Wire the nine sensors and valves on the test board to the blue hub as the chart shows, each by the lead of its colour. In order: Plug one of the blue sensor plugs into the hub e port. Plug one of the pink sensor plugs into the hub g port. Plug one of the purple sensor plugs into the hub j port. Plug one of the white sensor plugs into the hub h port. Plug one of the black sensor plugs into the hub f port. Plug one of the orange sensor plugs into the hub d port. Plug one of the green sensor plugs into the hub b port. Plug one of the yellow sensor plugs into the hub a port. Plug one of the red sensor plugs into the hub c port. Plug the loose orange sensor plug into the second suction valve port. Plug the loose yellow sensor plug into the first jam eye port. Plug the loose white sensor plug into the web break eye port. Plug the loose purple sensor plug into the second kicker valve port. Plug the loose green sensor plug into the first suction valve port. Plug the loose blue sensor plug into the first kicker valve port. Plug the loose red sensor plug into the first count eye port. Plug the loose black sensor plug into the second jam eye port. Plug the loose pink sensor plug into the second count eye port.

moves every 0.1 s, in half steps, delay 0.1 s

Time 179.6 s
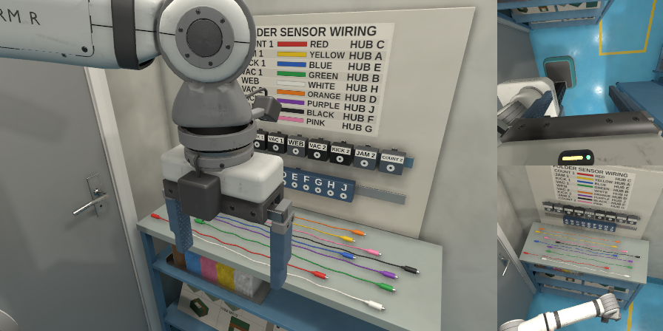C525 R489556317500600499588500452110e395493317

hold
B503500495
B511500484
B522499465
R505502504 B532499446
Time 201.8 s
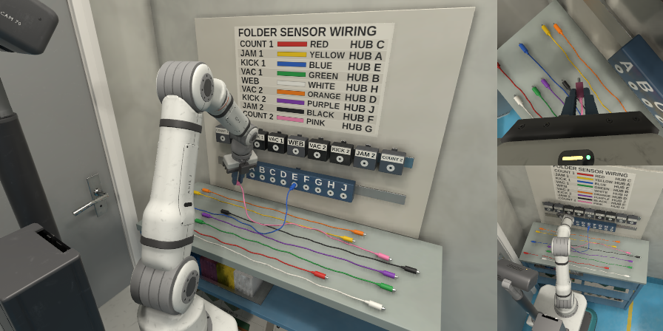C525 R484629501486594532592500539014e465523409

R590474455499540498500
R590478455500540500500
R590482455500538500500
R592486454499538498500
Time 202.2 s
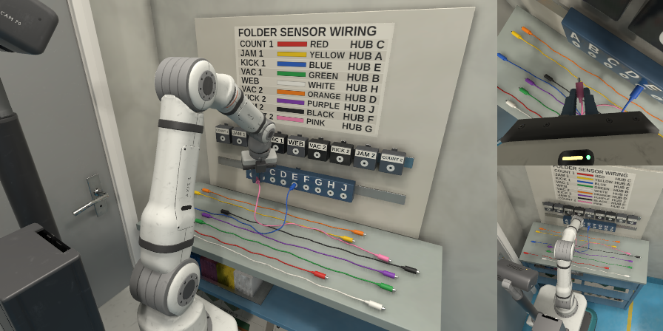C525 R503624492496594534599500511014e467521402

R593492455499540498500
R594496457500540500500
R594502460500540500500
R594510463499540498500
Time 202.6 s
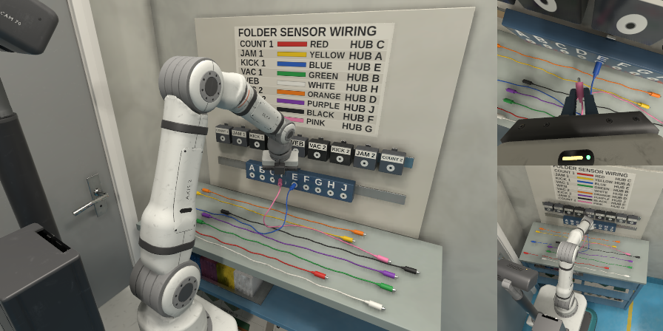C525 R522622483505594534599500483014e470520398

R589522469499538498500
R581532479500534500500
R563536491500526500500
R545536501499518498500
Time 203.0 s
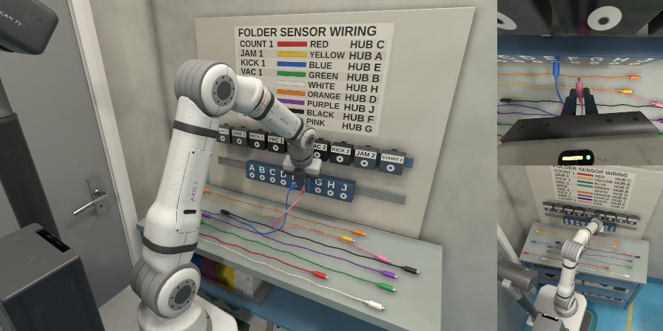C525 R541626477514594531591501457014e477523400

R525528505499510498500
R512518505
R504508505
hold
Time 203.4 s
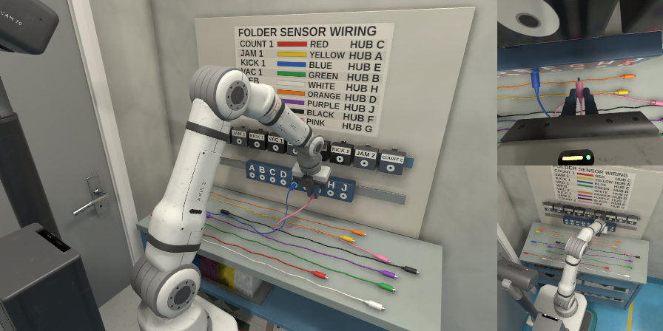C525 R547632477517594529586500450014e482526404

hold
hold
hold
R504498507
R510498515503500500500
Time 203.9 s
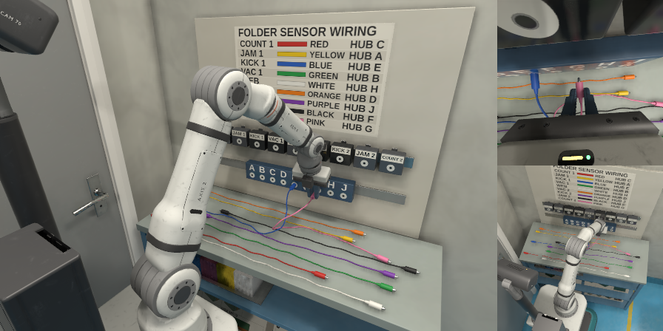C525 R548632478517594529586500450014e482526404

R511500519
R511500517
R509498516
R510498518
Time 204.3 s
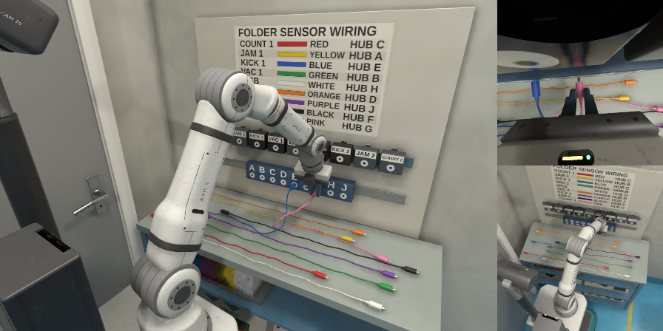C525 R550632481517594530586501450014e484527406

R511498519
R511498519
R514500522
R512500521
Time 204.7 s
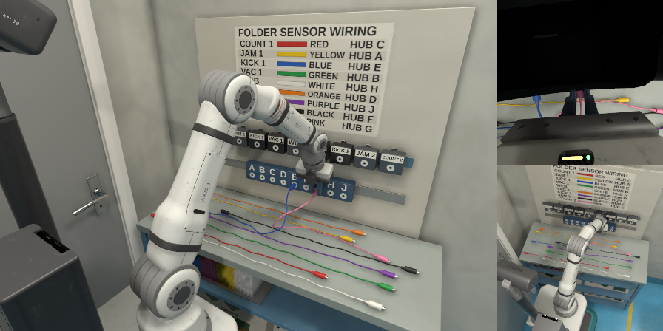C525 R551632483516594529586501450014e486529408

hold
hold
R507500515
R504500507
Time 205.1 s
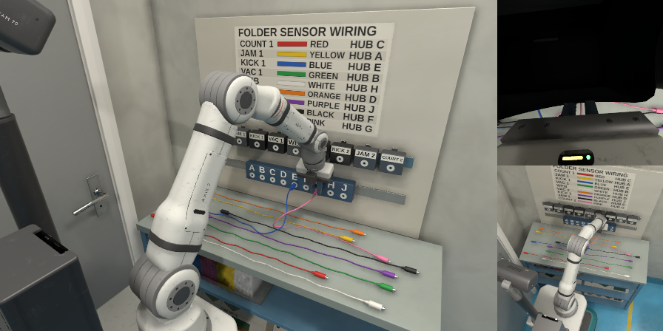C525 R551632483516595528586501450014e486529409

R501500504
R500500500
hold
hold
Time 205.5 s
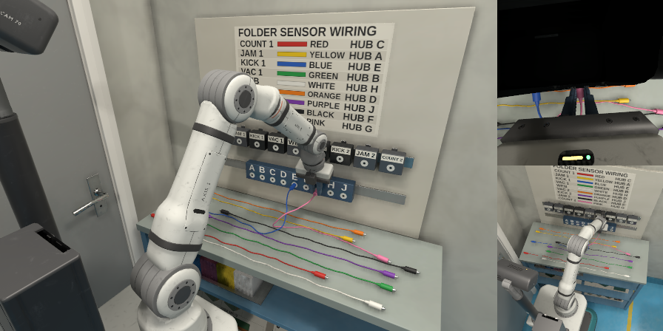C525 R551632483517594530586501450014e485528408

R499500498
R497500497
hold
hold
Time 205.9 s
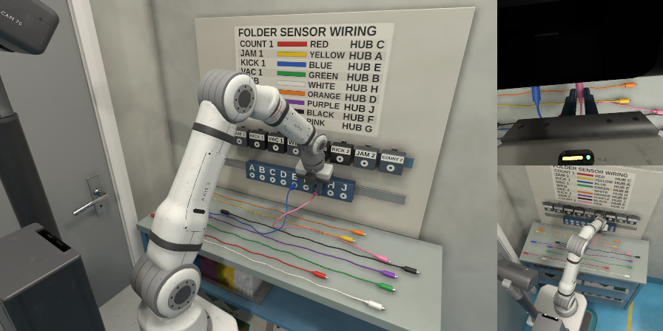C525 R551632483517594531586500450014e485528407

R496500495498500501511
hold
hold
hold
hold
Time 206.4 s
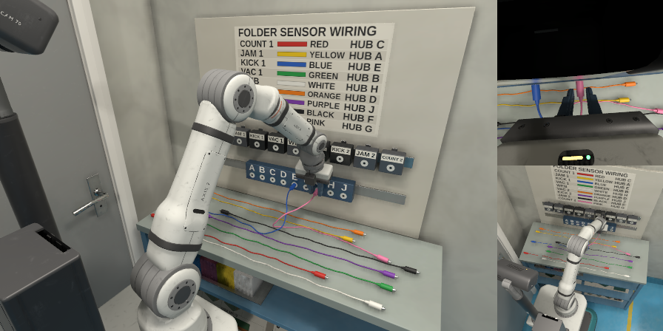C525 R550632482517594530586501450025e485528407

hold
R500494497
R498486491500502500500
R498476479500508500500
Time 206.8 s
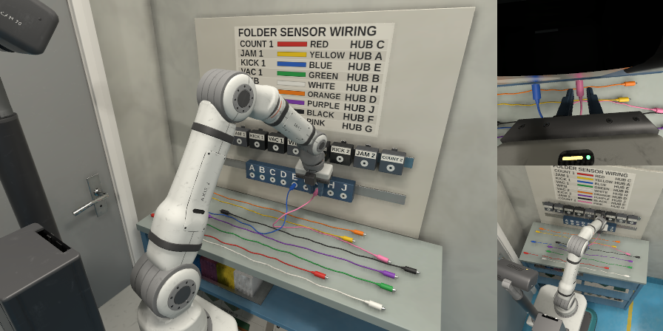C525 R550632482517594530586501450025e485528407

R495466460500516500500
R495462441500526500500
R495466426500534500500
R496476417500538500500
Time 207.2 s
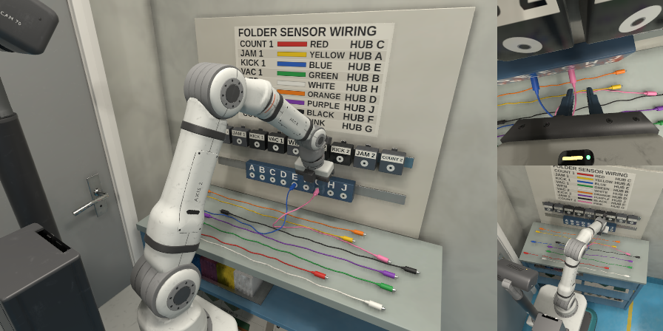C525 R549625473521594528579501438025e480524401

R496484414500538500500
R496490412498538501500
R498496410498538501500
R500500411498540501500
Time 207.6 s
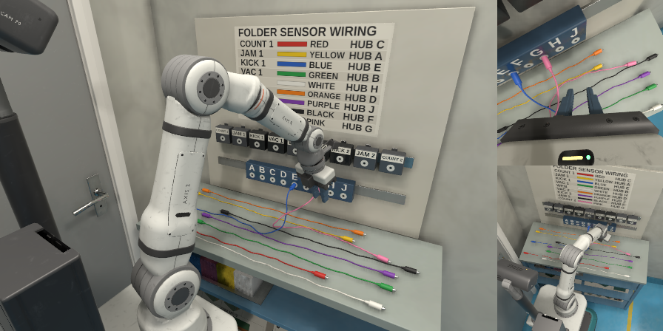C525 R549622455527594521559501419025e472519391

R500502411499540498500
R506508411499538498500
R513514413498538501500
R524520420498538501500
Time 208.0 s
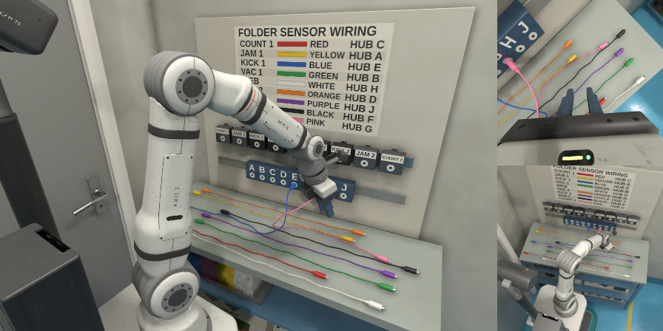C525 R550623436533594513534501406025e467517384

R535528426498538501500
R544536434500540500500
R554542446500540500500
R560544460497538500500
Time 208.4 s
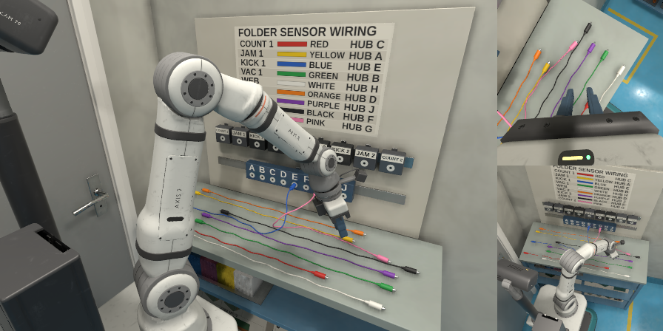C525 R557629421534594503507501400025e471517383

R565546469497538500500
R569548479500538500500
R569550486500538500500
R567550493499538498500
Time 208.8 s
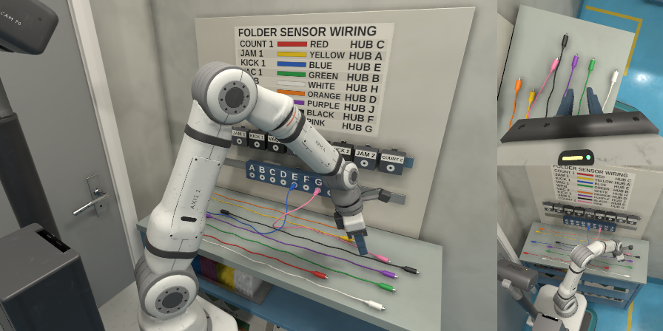C525 R571639416533594494479501402025e485522388

R566548497499538498500
R561542501500534500500
R552536503500528500500
R538528502502522499500
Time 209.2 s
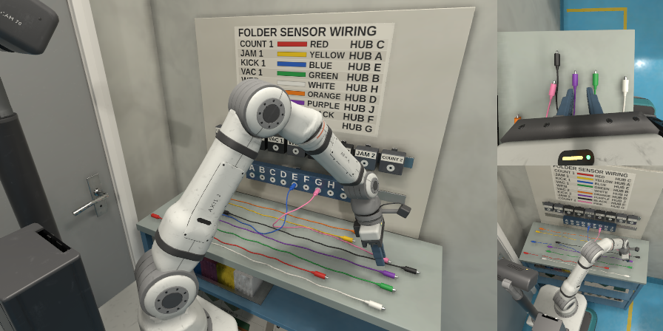C525 R584649415530594485455500411025e500531394

R523516502502514499500
R511508501
R504502502499502498500
hold
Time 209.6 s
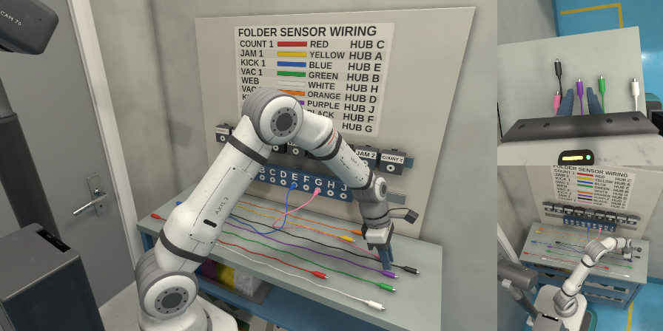C525 R589652416529594483448500415025e507536397

hold
hold
hold
R500506500
R500516500
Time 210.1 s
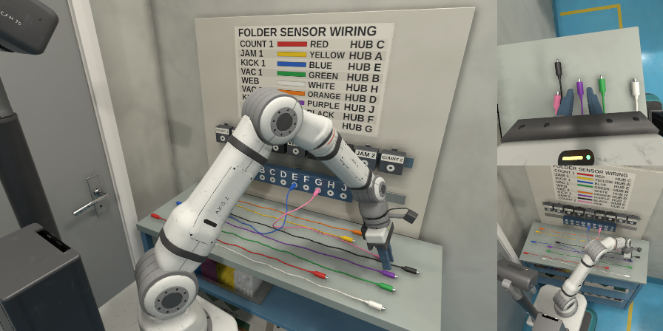C525 R589652416529594482447500415025e507536397

R502530499
R502536499
R502532499500498500500
R500522500
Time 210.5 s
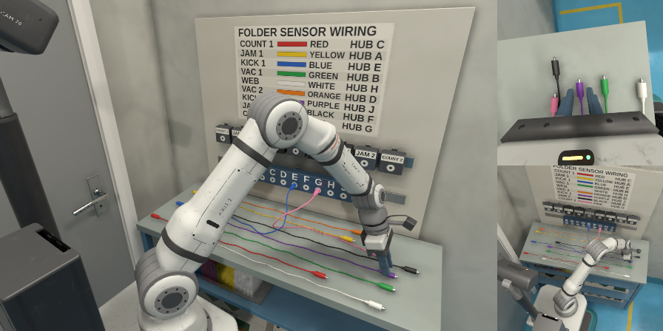C525 R589658416529594482448500415025e509539398

R500510500
hold
R500500500
R500500500500500500476
hold
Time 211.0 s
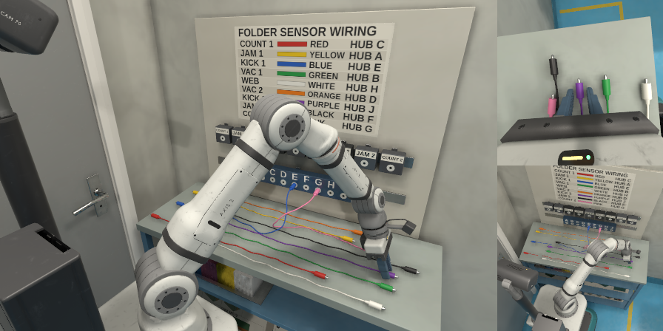C525 R589661416529594482448500415025e511540398

hold
hold
hold
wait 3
R498490501500498500500
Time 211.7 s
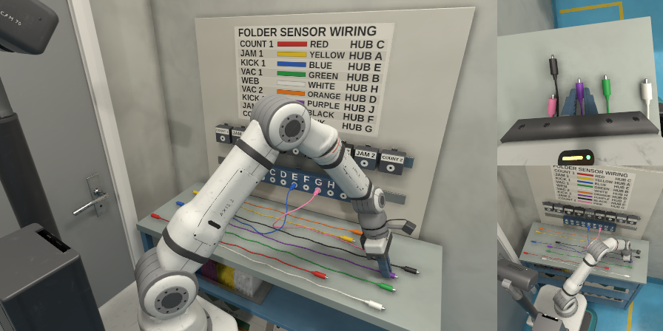C525 R589661416529594482448500415013e511540399

R498480504500494500500
R496464508500486500500
R495454512500478500500
R490450519500470500500
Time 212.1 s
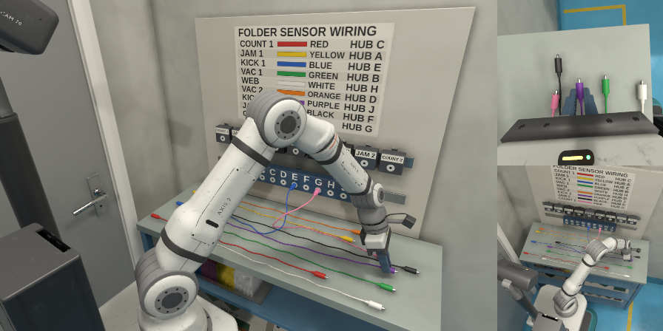C525 R588656417530594484454500411013e509538398

R487452524500466500500
R485456529500462500500
R485460531501462502500
R483462535501462502500
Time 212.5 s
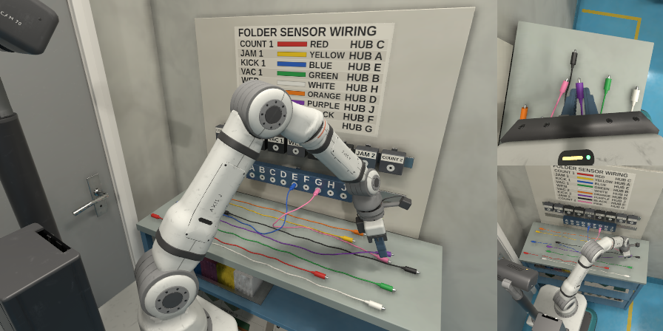C525 R586646422533594492478500403013e501532396

R481464540500462500500
R478468539500460500500
R477470541500460500500
R477472541500460500500
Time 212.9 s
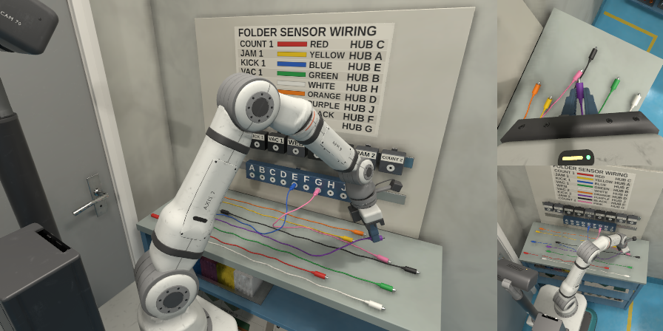C525 R582639430534594502505500400013e495529395

R476472543500462500500
R476474543501462502500
R475474545501462502500
R475476545502460499500
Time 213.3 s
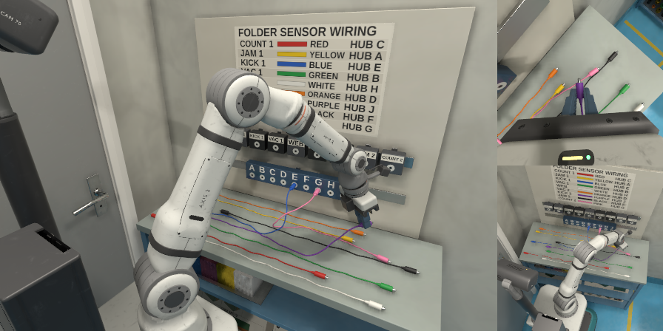C525 R577633439532594511533500405013e491526394

R475478548502460499500
R475480548500460500500
R475484548500462500500
R476486549500462500500
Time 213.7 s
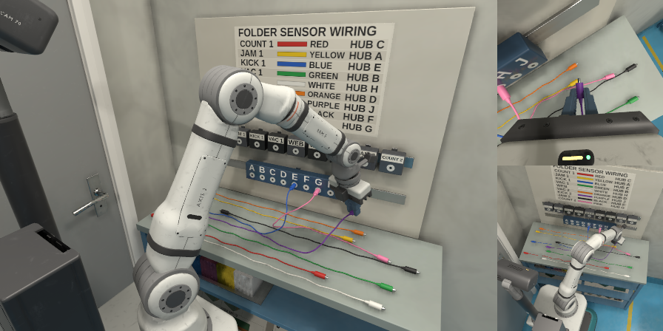C525 R571629449528594520558500418013e488525395

R479490549500462500500
R483498551500462500500
R484508550500462500500
R491514545501468502500
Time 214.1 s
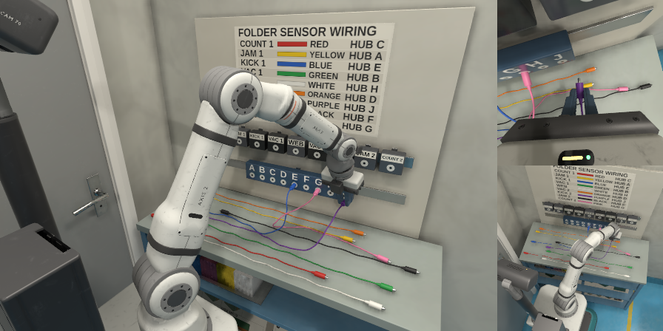C525 R567628459522594526578500437013e487525397

R495520538501476502500
R501520526
R502516514502494499500
hold
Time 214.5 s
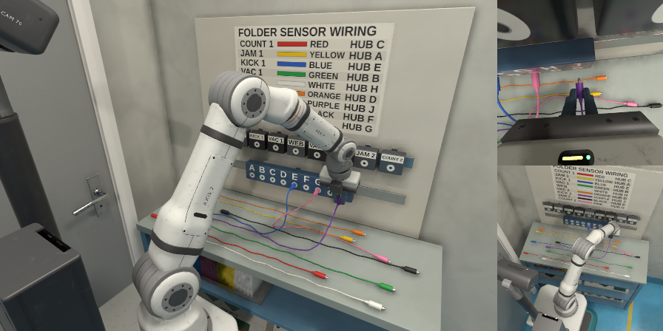C525 R566632466517594529586501449013e491528401

R501502502
R500500500
hold
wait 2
R504500507497500500500
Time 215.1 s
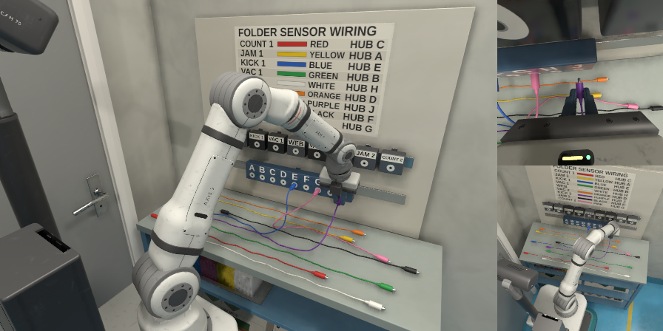C525 R567632466517594530586501450013e492529402

R509502514496500501500
R511502517
R510502515
R509498516
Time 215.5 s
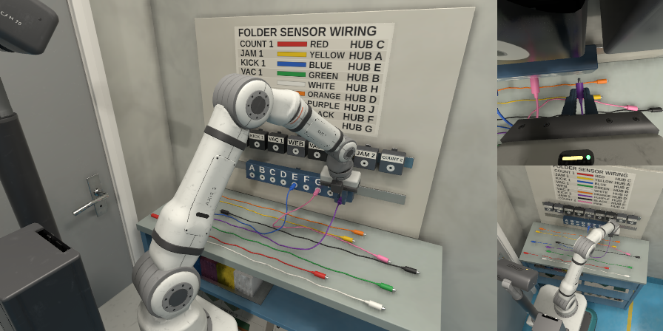C525 R568633469517594528586500450013e493530404

R510498518
R510500518
R510500518
R511500519
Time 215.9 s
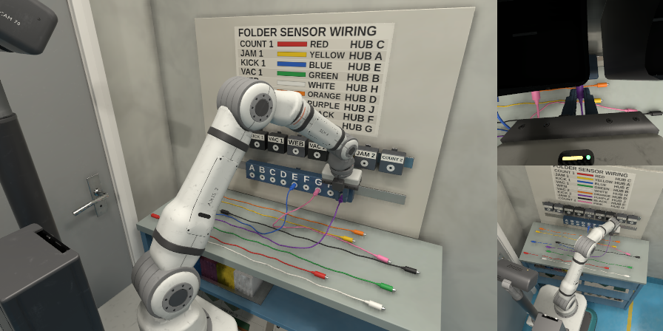C525 R569633471516595528586500449013e495532405

R511500519
hold
hold
R505500509
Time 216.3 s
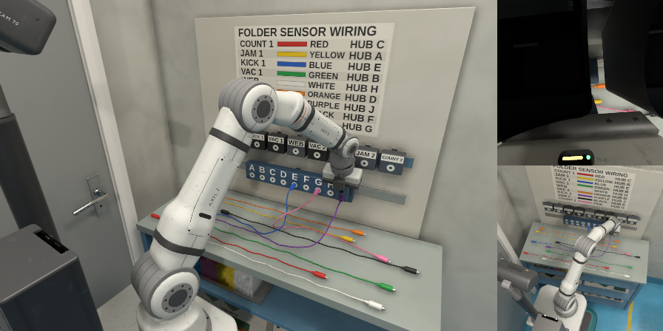C525 R570633472515595527586500450013e496533407

R503500503
R499500498
R496500495
hold
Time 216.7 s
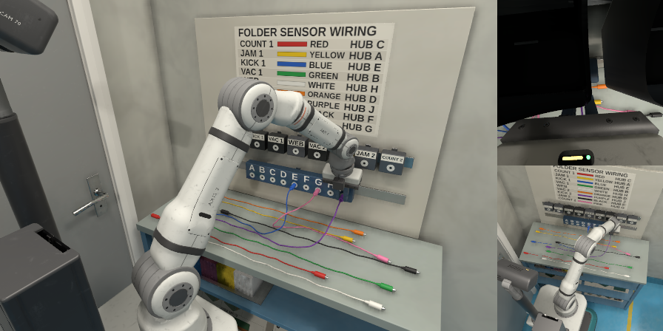C525 R570633472517595528586500450013e495532406

hold
R496500495500500500511
hold
hold
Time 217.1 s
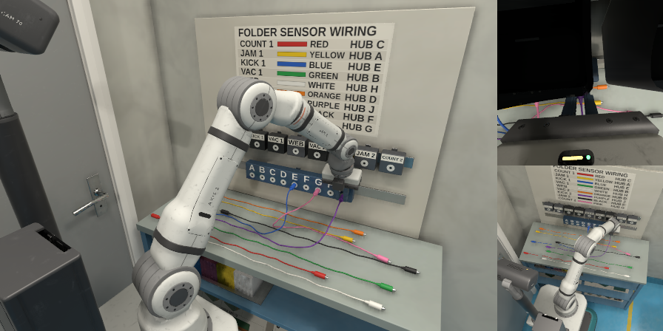C525 R570633472518594529586499449014e495532405

hold
R500498497
R498492494
R495482488500504500500
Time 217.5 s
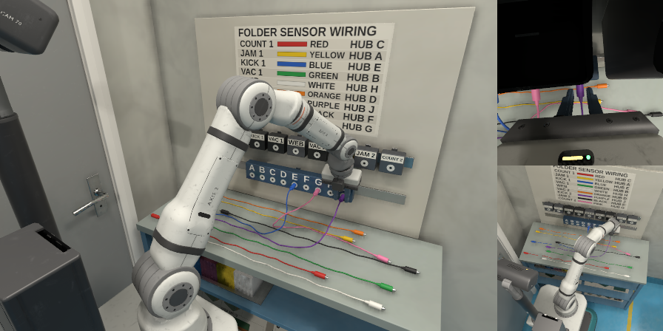C525 R569632471517594529586500450024e494531405

R490472472500512500500
R485466458500520500500
R477470441500530500500
R475478433500536500500
